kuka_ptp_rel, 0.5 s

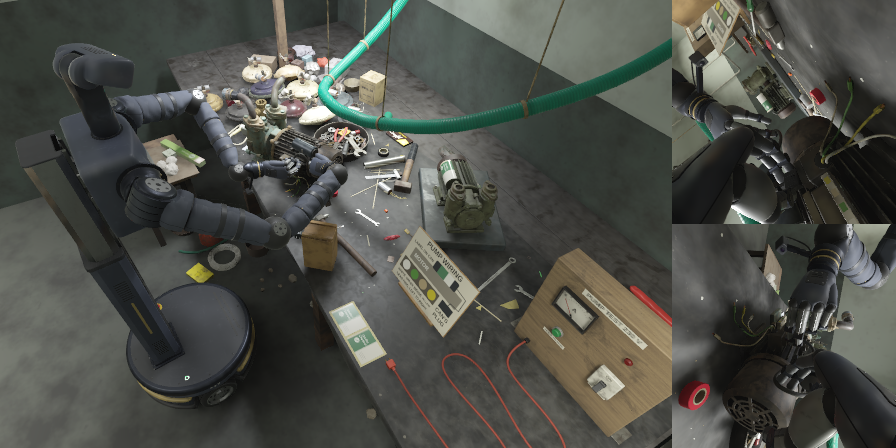R joints 55 25 -52 61 109 -58 -135, 684 -66 901, 67 45 -58, -55 83 1, 52, tips 15 11 124, 25 79 125, 6 78 124, -10 41 66, -22 39 60. L joints 73 22 -119 99 -29 -71 31, 611 46 890, 93 35 -8, -35 94 5, 12, tips 11 -29 124, 22 -59 125, 5 -54 125, -10 -43 55, -22 -42 51. Torso joints 690. Base. Camera 34 -1117 1932, 37 57 -73, 83 -55 0

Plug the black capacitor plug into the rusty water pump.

R: PTP_REL {A1 -0.14, A2 0.09, A3 0.04, A4 0.22, A5 -0.08, A6 0.04, A7 0.07}
R: GRIP(54.3)
R: SET_index({index_x -1.8, index_y 3.0, index_z 0.2})
R: SET_middle({middle_x 0.3, middle_y 4.7, middle_z 1.2})
L: PTP_REL {A1 -0.06, A2 0.13, A3 -0.04, A4 -0.05, A5 -0.16, A6 0.10, A7 0.13}
L: GRIP(0.0)
L: SET_thumb({thumb_x 1.6, thumb_y 0.3, thumb_z -0.6})
L: SET_middle({middle_x -0.3, middle_y 2.0, middle_z -1.4})
SET_base({forward 0.0, left 0.0, turn_left -0.05})
